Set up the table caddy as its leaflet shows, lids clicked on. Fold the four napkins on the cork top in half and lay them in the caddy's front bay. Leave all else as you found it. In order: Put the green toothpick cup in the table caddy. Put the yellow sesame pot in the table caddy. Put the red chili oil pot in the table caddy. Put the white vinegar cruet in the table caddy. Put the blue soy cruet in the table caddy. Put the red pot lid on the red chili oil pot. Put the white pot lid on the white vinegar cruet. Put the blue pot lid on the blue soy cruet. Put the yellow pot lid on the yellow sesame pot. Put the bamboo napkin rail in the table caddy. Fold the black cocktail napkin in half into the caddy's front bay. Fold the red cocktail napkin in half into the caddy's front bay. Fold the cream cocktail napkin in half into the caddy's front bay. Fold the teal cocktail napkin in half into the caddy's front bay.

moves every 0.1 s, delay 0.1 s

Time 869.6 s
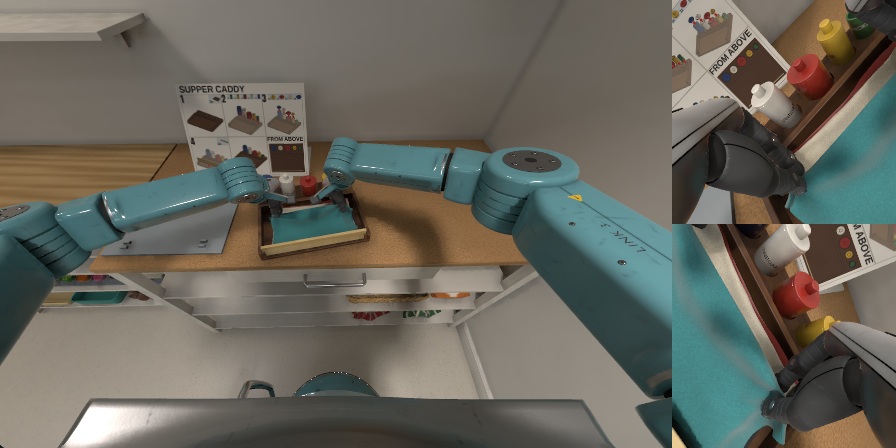C552 R504622358529595491461520590000t516537625i523550625m503545625e559554300 L458621352500600498505498400000t516462626i522450626m503455625e399564287 E500552

R498506507498499499500 L497508510
R499505506498499499500 L498507508499500500500
R499504505498500499500 L498506506
R500503504 L499504504
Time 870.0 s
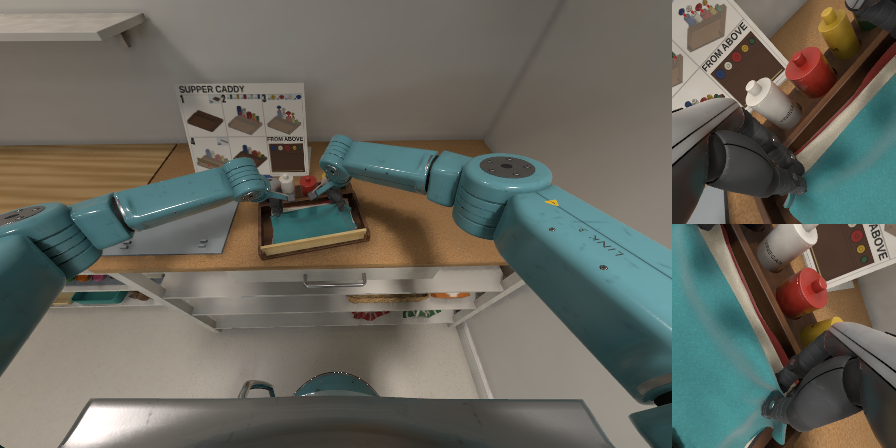C552 R503625360530594487461525589000t516537625i523550625m503545625e552556300 L457625356500600497505497400000t516462626i522450626m503455625e401565288 E500552

R500502502 L499502502
R500501501500500500500 L499501501
hold
hold
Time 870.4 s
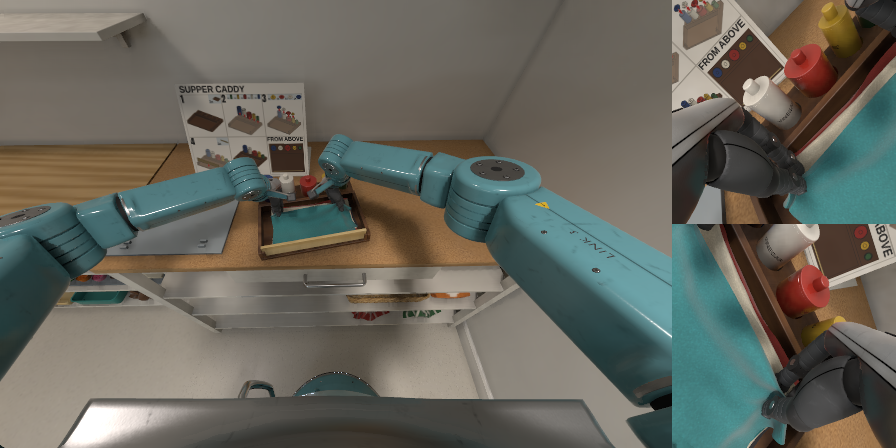C552 R503626361531594486461526588000t516537625i523550625m503545625e550556299 L457626357500600496505496400000t516462626i522450626m503455625e402565288 E500552

hold
R501501499 L500501500
R501502498 L500502500
R501503497499500500500 L500504499499500500500
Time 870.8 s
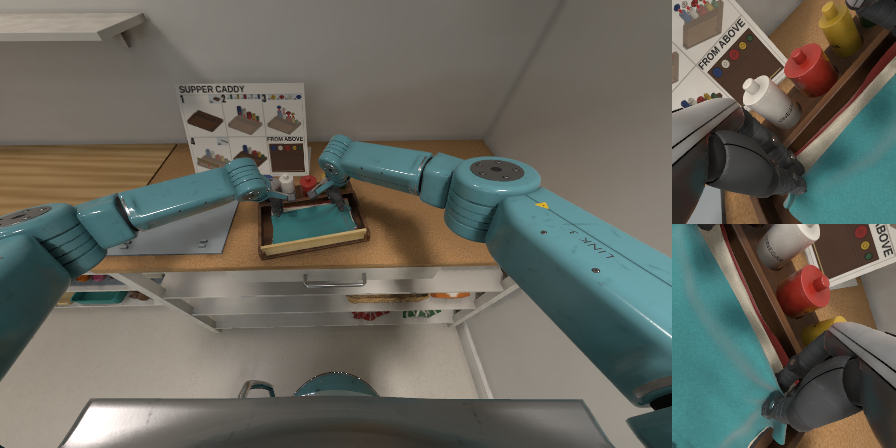C552 R503626361531594486461526588000t516537625i523550625m503545625e550556299 L457626357500600496505496400000t516462626i522450626m503455625e402565288 E500552

R502504496 L500505499
R502504495499500499500 L500505499499500500500
R502504495 L500504499
R501503497 L500503500
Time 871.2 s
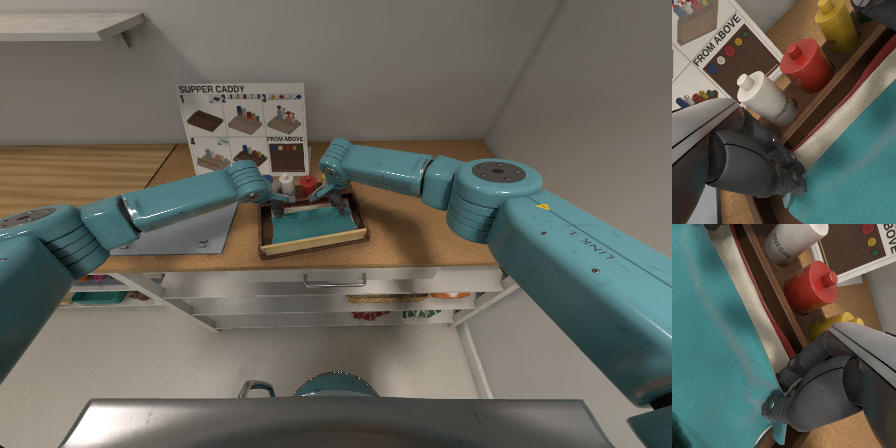C552 R503628359531594485461527588000t516537625i523550626m503545625e551557299 L457628357500600495505495400000t516462626i522450626m503455625e402566288 E500552

R501502498 L500502500
R501501499
hold
L499500500
hold
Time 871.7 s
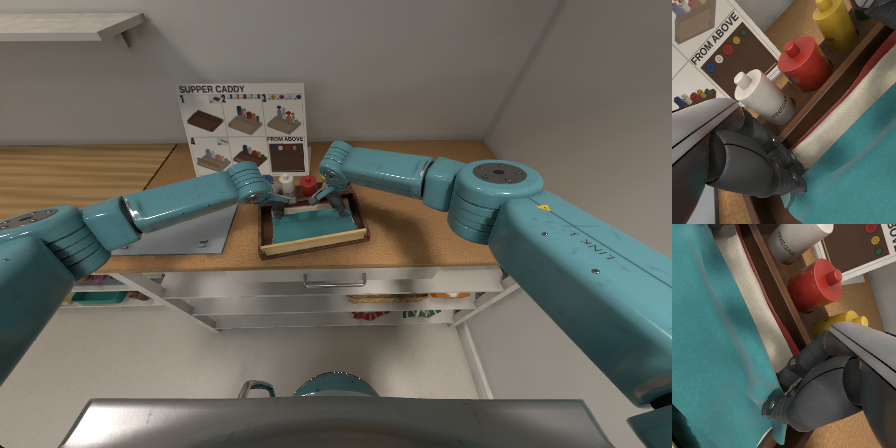C552 R503628358532594485461527588000t516537625i523550626m503545625e552557299 L457629357501600495505495400000t516462626i522450626m503455625e402566288 E500552

hold
R500500501i496483492m502494496 Li497518492
R500499502t501518493i497490496m501500498 L499499501t501477491i498511495m501501498
R500499503501500501500t500502498i498505500m501512501 Lt500495496i499497499m501489500
R500499504t500491499i499514500m500515500 Lt500506498i500487501m501486500
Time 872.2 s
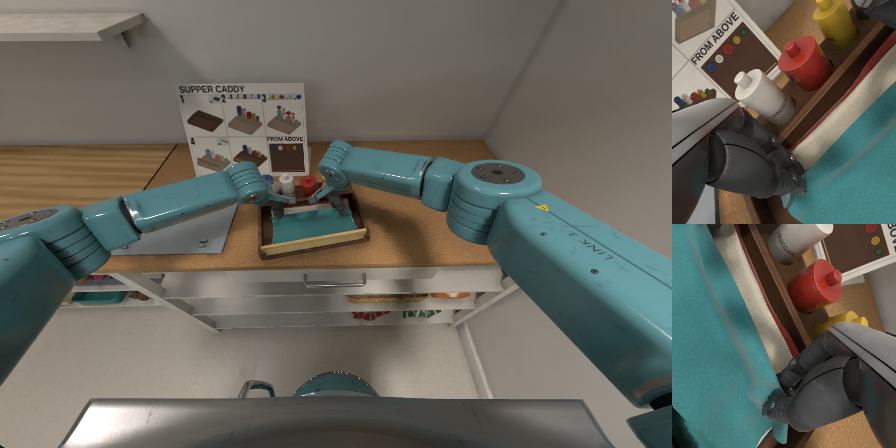C552 R503628359531594485461527588000t516538625i522551626m503547625e551557299 L457629357500600495505495400000t515463626i522451625m503454624e402566288 E500552

R500499503501500501500t500488500i499516500m501514500 L500499501t500509498i499490499m500485501
R499499502501500501500i500513499m501512500 Li500487499m501488501
R499499503t500495501i500505500m501507501 L501498501t500505500i500494500m500494501
R499499503501500500500
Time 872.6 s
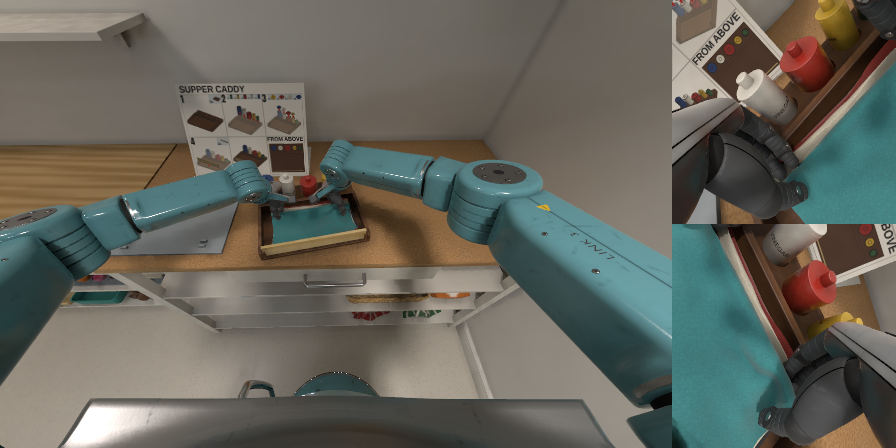C552 R503628360530594486461525589022t515528624i521566625m504564625e552557299 L457628357500600495505495400018t515470624i521437625m504437625e402566288 E500552

Ri500499500
Rt500501500 Li500501500
hold
hold
R500497500501500501500t500495500i500505500m500505500 L500497499t500505500i500495500m500494500
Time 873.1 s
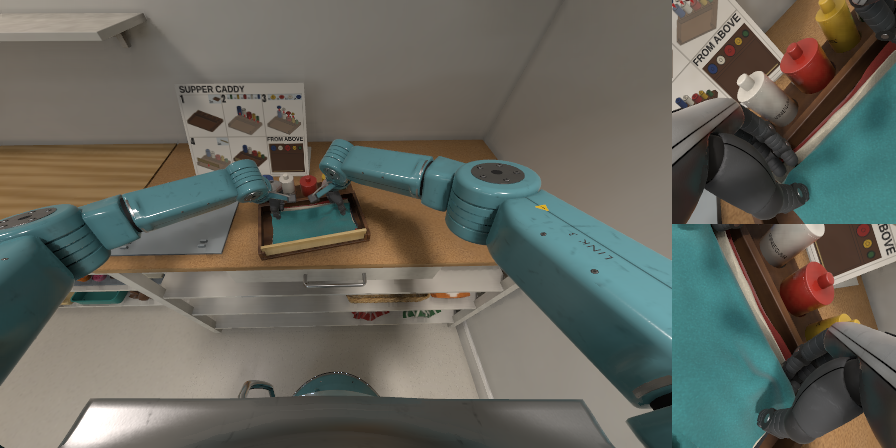C552 R503628361530594487461525589023t516528625i521566625m504566626e551557299 L457628357500600495505495400020t515471624i521436625m504436625e402566288 E500552

R500493500502500501500 L500493499501500500500
R501488500504500501500 L500488499502500500500e496492500
R500485500505500502500i500502500 L500485498502500500500i500498500
R500485500504500502500t500499500 L500484498502500500500
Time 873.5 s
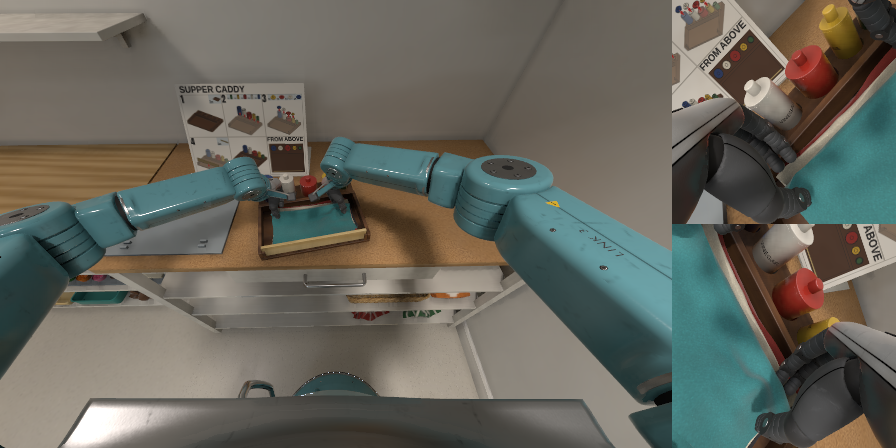C552 R503624361529595491461520590033t515523625i521570625m504571626e554556300 L457625357500600497505497400030t515475624i521431625m504430625e402565288 E500552

R500486500504500502500 L500486498502500500500
R500489500503500502500 L500489499
R500493500502500501500 L500493499501500500500
R500497500
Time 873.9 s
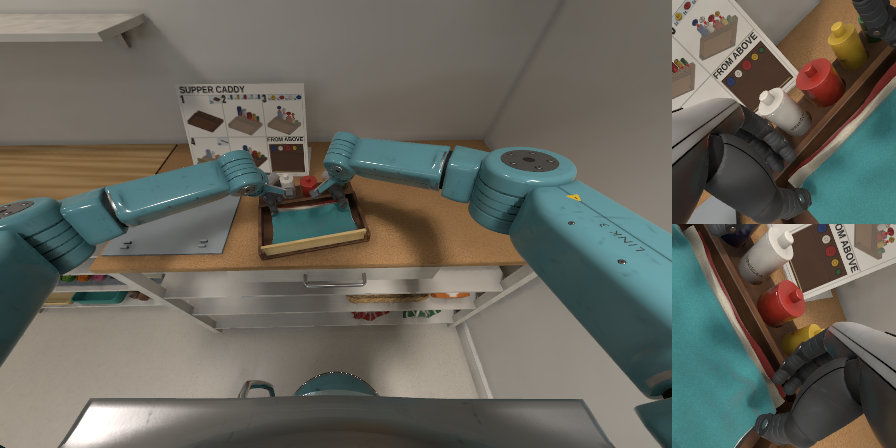C552 R503619361526596496460514591034t515523625i521571625m504571626e559554301 L457619357500600499505499400030t515475624i521431625m504430625e400563288 E500552

L500499500
hold
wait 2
R501497499500500501500t500498500i500502500m500502500 L500498498t500503500i500497500m500498500
R503494497500500502500t500492500i500508500m500508500 L500495496t500509500i500492500m500492500
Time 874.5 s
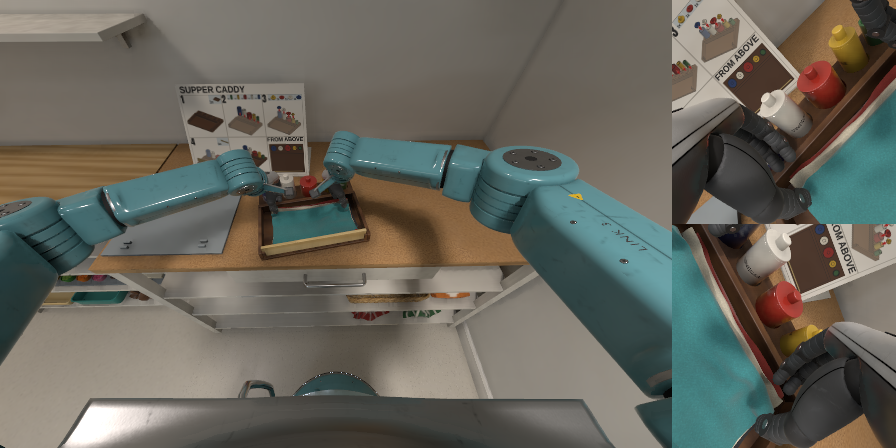C552 R503619361526596497460514591034t515523625i521571625m504571626e559553301 L457619356500600500505500400030t515475624i521431625m504430625e399562287 E500552

R505490494501500503500t500487500i500513500m500513500 L499490492t500514500i500487500m500487500
R507487491501500504500t500483500i500516500m500517500 L499487489t500517500i500484500m500483500
R510483488501501506500t500482500i500517500m500518500 L499484486t500518500i500482500m500483500
R513481487501501506500t500482499i500517500m500518499 L497482482t500518500i500484500m500482500
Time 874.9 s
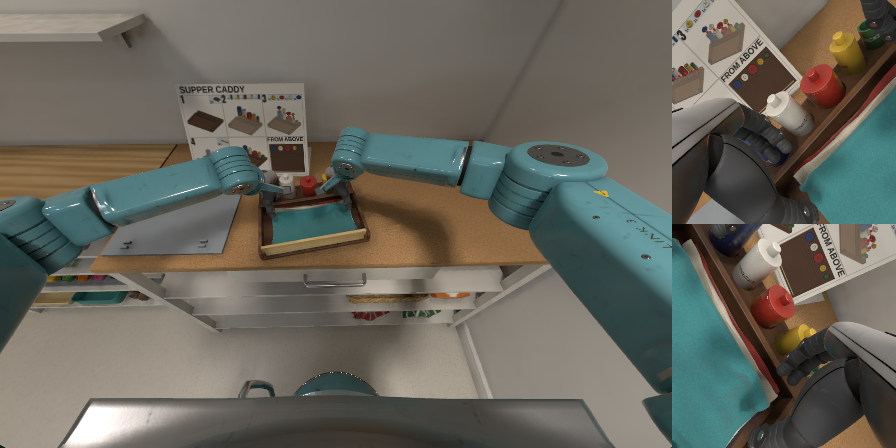C552 R505614358521598498460510591064t515508625i521586625m504587626e566552301 L457614353501600500505500400061t515491624i521415626m504415626e397561286 E500552

R517481486501502506500t500483498i500514499m500517499 L495481478t501517499i500486499m501482499
R521481485501503506500 L493481476t500513498i500491499
R524482485500503505500i500506499e535491491 L491482475t500507499i500493499m500493500e484489490
R525483485500503505500e534490490 L491483474i500495499e483488489
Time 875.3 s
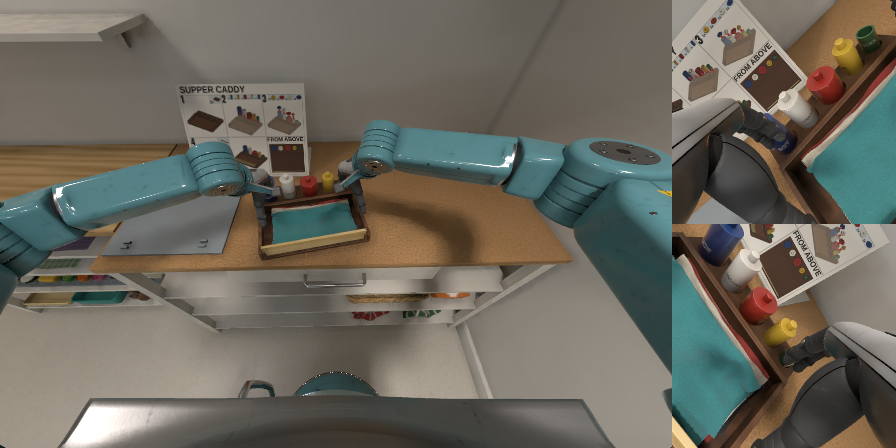C552 R512606352512599500462505592096t515489623i521603625m504606625e580549298 L454606343501600500505500400096t515511623i521398625m504395625e391558283 E500552

R525485485500503505500 L490485473
R525485485500503504500 L490485474
R523486487500503504500 L491485476
R520488488499503504500 L492487478
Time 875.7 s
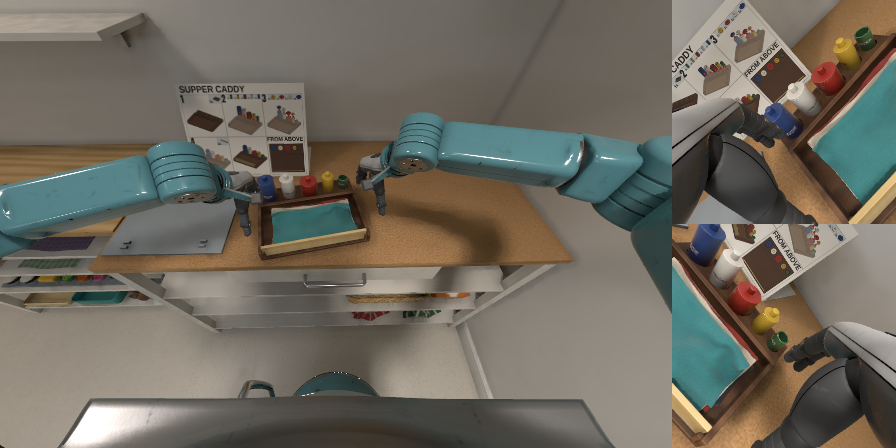C552 R523599346505600500466501594096t515488623i521606624m504606625e594546293 L450599332501600501505501400096t515512623i521395625m504393626e384554278 E500552

R516490490499503503500 L493490483
R513492492500502502500 L494492487
R510495495 L496495491
R506496497 L498497494
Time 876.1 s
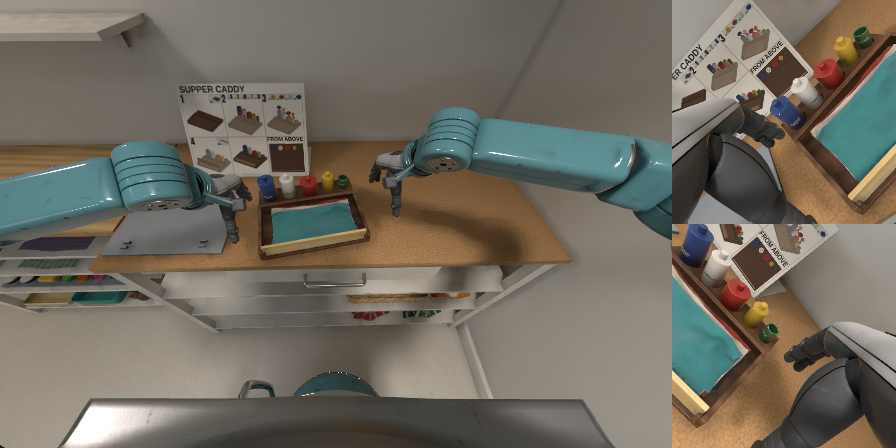C552 R529595342501600500469500595096t515488623i521606624m504606625e603544288 L447595325501600500505500400096t515512623i521395625m504393626e380551273 E500552

L499498497
hold
hold
R500500500500500501500
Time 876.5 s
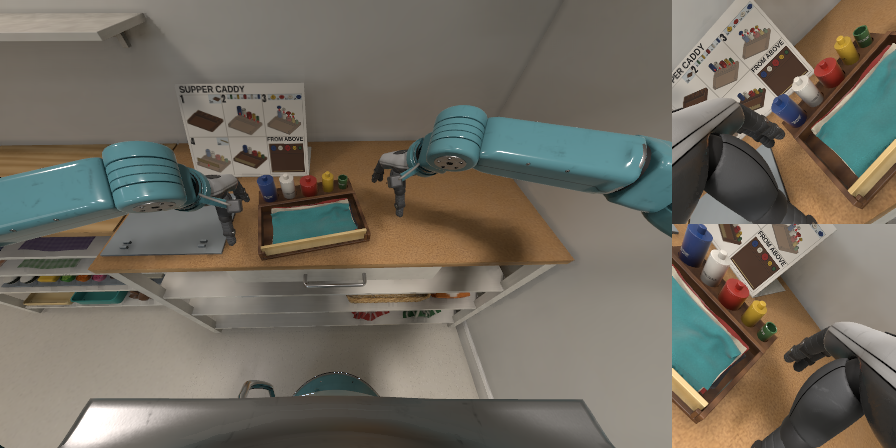C552 R530594341501600500469500595096t515488623i521606624m504606625e604544287 L447594324500600500505500400096t515512623i521395625m504393626e379551272 E500552

hold
hold
hold
hold
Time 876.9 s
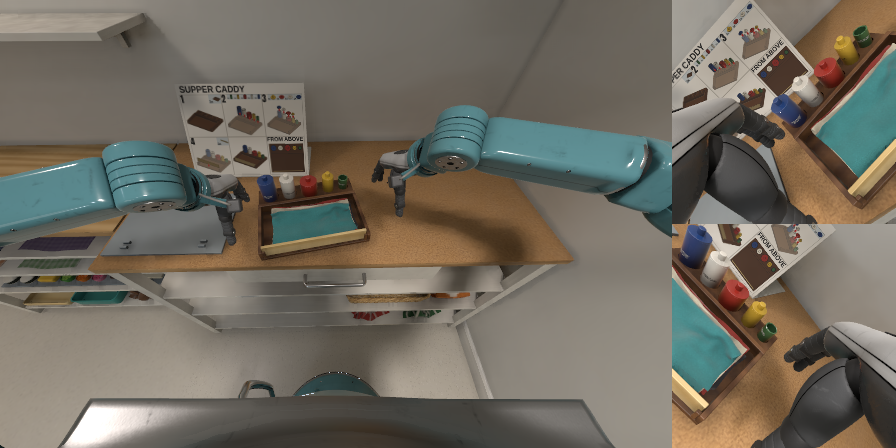C552 R530594341500600500469500595096t515488623i521606624m504606625e604544287 L447594324500600500505500400096t515512623i521395625m504393626e379551272 E500552

hold
hold
hold
hold
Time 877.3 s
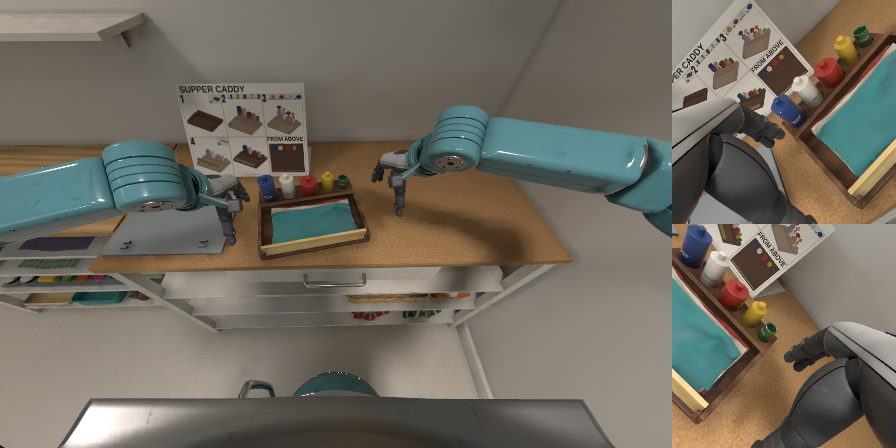C552 R530594341500600500469500595096t515488623i521606624m504606625e604544287 L447594324500600500505500400096t515512623i521395625m504393626e379551272 E500552

hold
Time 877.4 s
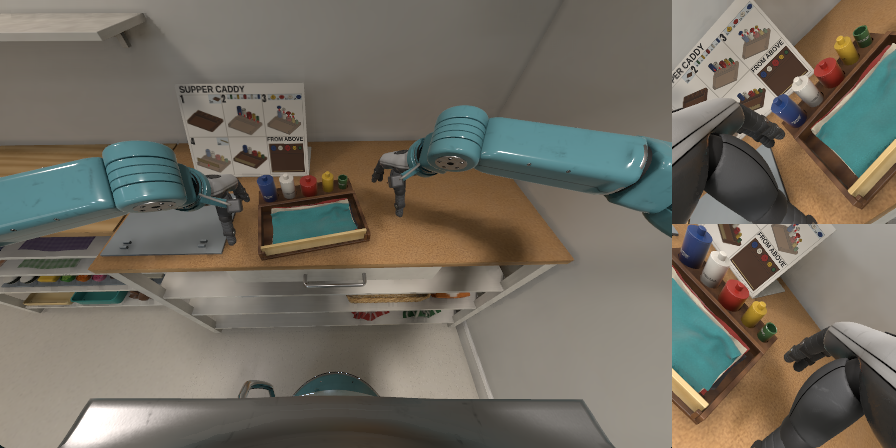C552 R530594341500600500469500595096t515488623i521606624m504606625e604544287 L447594324500600500505500400096t515512623i521395625m504393626e379551272 E500552

hold
hold
hold
hold
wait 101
done
